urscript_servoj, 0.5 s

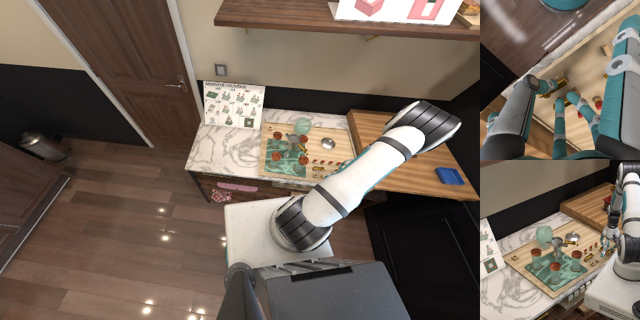R joints 61 55 94 0 32 -46, 328 -487 925, 0 0 -100, 96 -27 0, 25, tips 0 -21 146, 112 -36 130, 12 16 146, -12 16 146, -113 -36 129. Torso joints 862. Base. Camera 8 175 1792, 50 -6 -86, -13 -99 0
servoj([1.0692, 0.9529, 1.6384, 0.0061, 0.5523, -0.8009])
rq_move(215)
set_thumb([0.000, -0.021, 0.146])
set_index([0.112, -0.036, 0.130])
set_middle([0.012, 0.016, 0.146])
set_ring([-0.012, 0.016, 0.146])
set_little([-0.113, -0.036, 0.129])
set_torso([0.862])
set_base([0.000, 0.000, 0.0000])

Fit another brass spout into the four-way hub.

servoj([1.0670, 0.9911, 1.6219, 0.0057, 0.5319, -0.8072])
set_index([0.113, -0.036, 0.129])
set_middle([0.012, 0.017, 0.146])
set_ring([-0.013, 0.016, 0.146])
